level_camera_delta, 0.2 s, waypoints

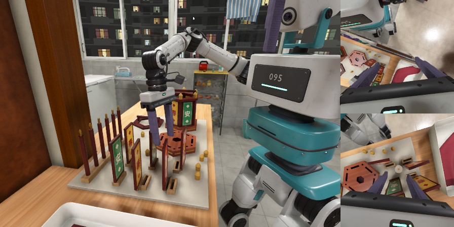R -19 284 543, 12 99 -9, -59 0 -81, 68. L 230 -13 322, 0 100 0, 30 0 -95, 128. Base. Camera 442, 0 34 94, 100 -1 0

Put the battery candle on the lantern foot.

R505526497499507499500 L500500500 B500500500
